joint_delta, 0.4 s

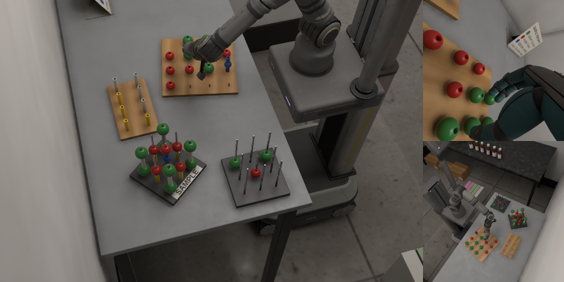R joints -18 19 -13 115 -50 57 80, 429 -86 117, -36 -29 -89, 63 -78 -1, 47, tips 12 9 104, 17 70 106, 3 69 105. Torso joints 575. Base. Camera 718 1083 1484, -15 -52 -84, -96 27 1

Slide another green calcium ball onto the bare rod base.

R572679442331581551461501t500500500i500500500m500500500 B500500500
